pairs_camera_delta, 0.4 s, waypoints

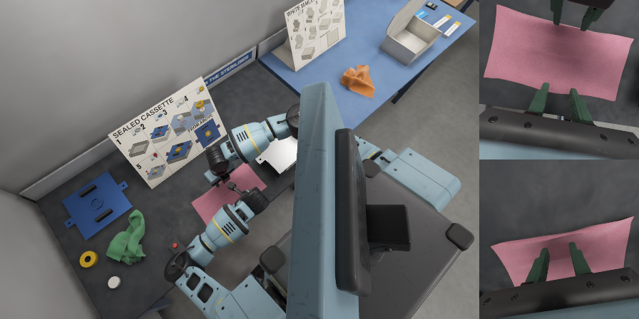R -76 90 1097, 0 45 89, 75 -59 29, 36. L 6 172 1056, -22 18 96, 78 -56 28, 36. Base. Camera 1089, 2 -42 -91

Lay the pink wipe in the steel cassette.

R: position x=-4 y=+16 z=+34 rotation rx=-0.2 ry=-0.2 rz=+0.6 | L: position x=-1 y=+22 z=+32 rotation rx=-0.1 ry=+0.0 rz=+0.0 | base forward=+0 left=+0 turn_left=+0.0
